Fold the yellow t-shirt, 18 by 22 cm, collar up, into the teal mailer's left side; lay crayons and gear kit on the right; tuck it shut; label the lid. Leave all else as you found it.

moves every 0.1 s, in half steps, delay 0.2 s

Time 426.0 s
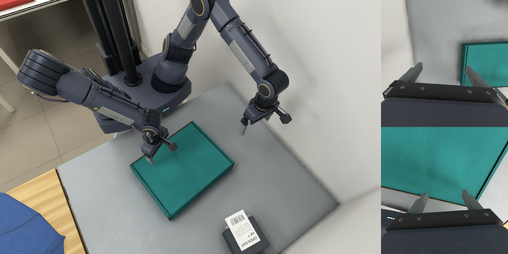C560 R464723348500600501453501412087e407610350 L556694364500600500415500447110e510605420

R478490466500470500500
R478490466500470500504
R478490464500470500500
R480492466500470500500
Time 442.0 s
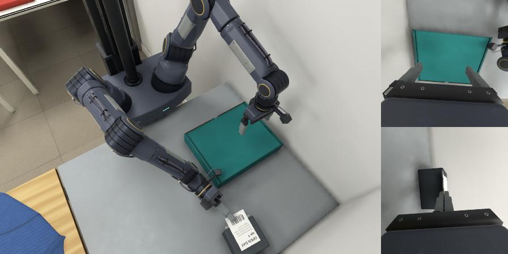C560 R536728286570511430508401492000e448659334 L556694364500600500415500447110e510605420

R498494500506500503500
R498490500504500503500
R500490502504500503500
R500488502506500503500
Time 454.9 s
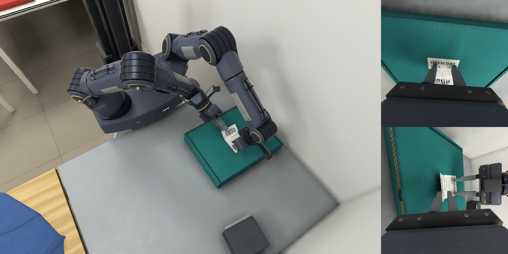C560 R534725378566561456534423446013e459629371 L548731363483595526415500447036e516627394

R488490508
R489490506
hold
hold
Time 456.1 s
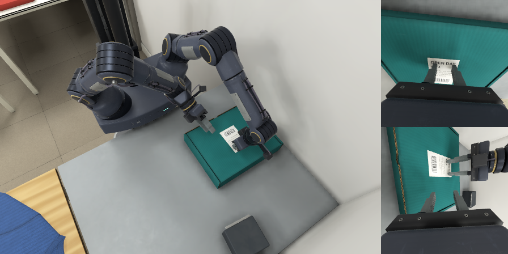C560 R516716370562563454538424447050e446618367 L548731363483595526415500447036e516627394

R430472457497502508513
R431472455497502508500
R429472455495502507513
R428472457495502507500
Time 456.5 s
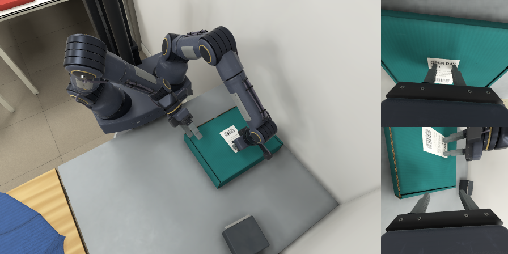C560 R501710360558565451541424449075e430609363 L548731363483595526415500447036e516627394

R428472457497502508512
R429472455497502508500
R434474458497502508500
R460484475
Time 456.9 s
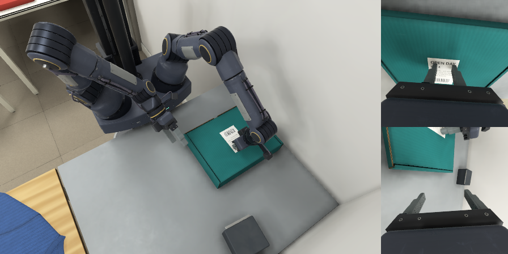C560 R485704350554566448545425451100e412603365 L548731363484595526415500447036e516627394

hold
hold
R500500502
hold
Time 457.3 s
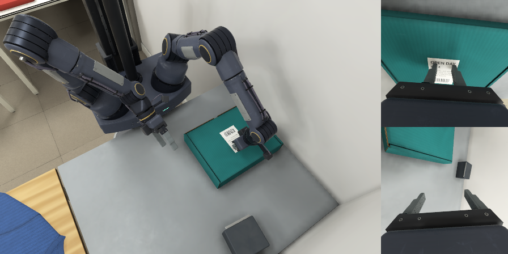C560 R478701345552567447547426452100e400600368 L548731363484595526415500447036e516627394

L498496502
L497488504
L489486518
L480494533
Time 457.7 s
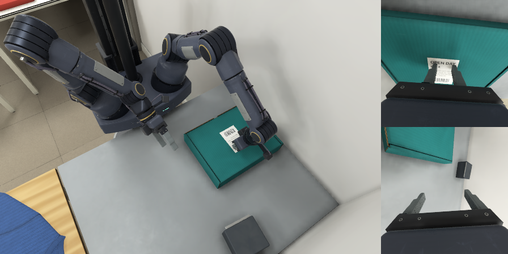C560 R478701345552567447547426451100e400600368 L548730363484595526415500447036e516626394

L475498540
L475500536
L483502525
L494506509
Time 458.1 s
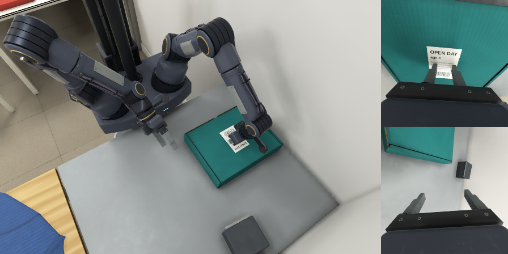C560 R478701345552567447547426452100e400600368 L544729370484595526415500447036e514622398

L500508502
L500506500
L500506500
L500506502
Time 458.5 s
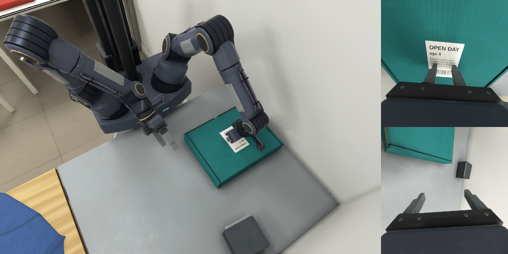C560 R478701345552567447547426451100e400600368 L542731372484595526415500447036e514620399

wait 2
L500496502
L497486504
L489486518
L478494533
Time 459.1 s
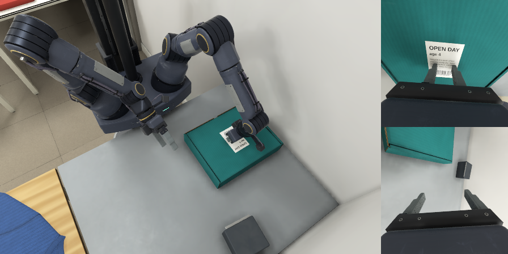C560 R478701345552567447547426451100e401600367 L542731372484595526415500447036e514621399

L475498538
L477500537
L486504524
L494506509
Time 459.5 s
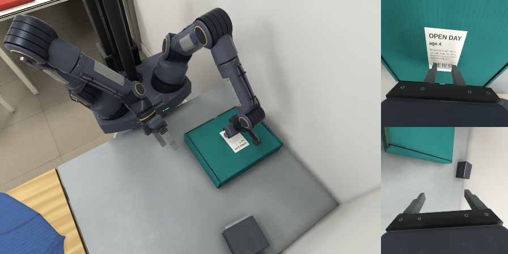C560 R478701345552567447547426452100e400600368 L539729377484595526415500447036e512617402

L498506502
L498506502
L500508502
L500506500
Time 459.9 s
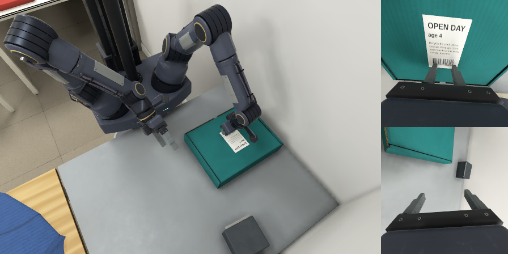C560 R478701345552567447547426451100e400600368 L537730380484595526415500447036e512616403

L500506500
hold
hold
L500496500
L500486502
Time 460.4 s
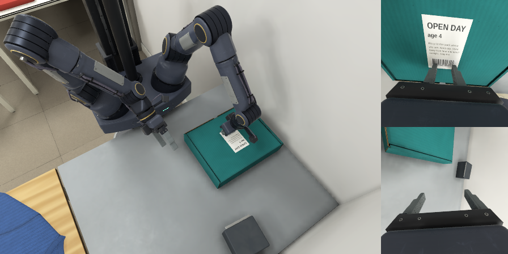C560 R478701345552567447546426452100e401600367 L537731380483595526415500447036e513616403

L498478502
L498472502500500500513
L497458504496500497500
L497442506494500497526e479466537
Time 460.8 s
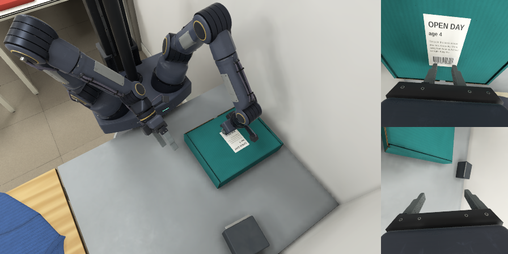C560 R478701345552567447547426451100e400600368 L537728380484595526415500447036e512615404

L497434508494500497500
L497434508494500497522
L495434507495500495500
R500498502 L495434507495500495513
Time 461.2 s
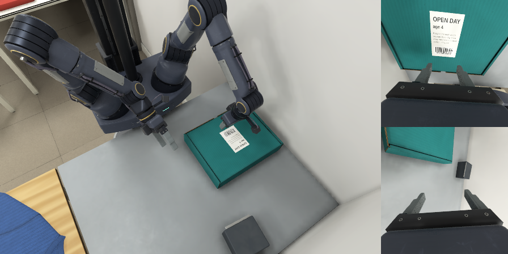C560 R478701345552567447546426452100e401600368 L537716381486596523415500447069e508608412

L495434507494500497500
L497434508494500497513
L497434508492502497500
L495438507494500497500
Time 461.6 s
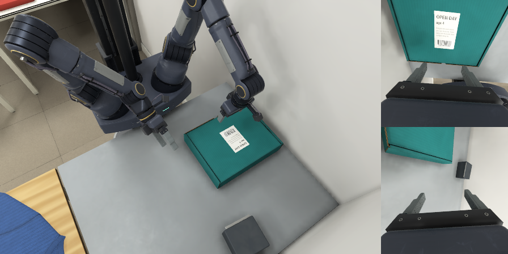C560 R478701345552567447547426452100e401600368 L536701382488598518415500447094e505602424

L497462506496500497500
L498488502
hold
hold
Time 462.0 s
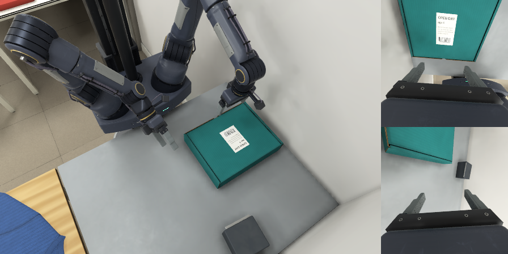C560 R478701345552567447546426452100e401600368 L535691383491599514415500447100e504598434

hold
L500498502
hold
hold
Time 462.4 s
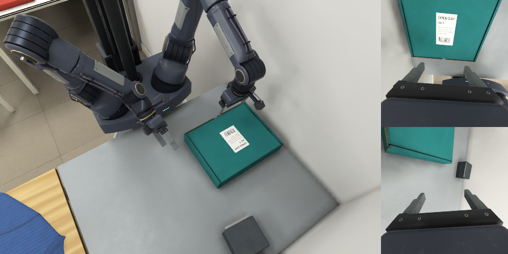C560 R478701345552567447547426452100e401600367 L535691383491598515415500447100e504598434

hold
hold
hold
hold
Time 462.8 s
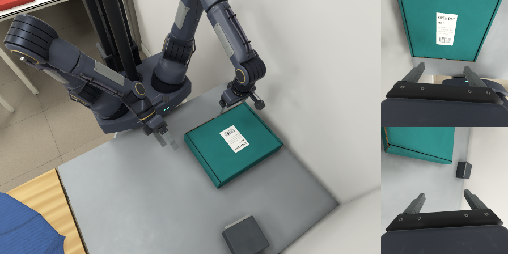C560 R478701345552567447547426452100e401600368 L535691383491598515415500447100e504598434

done
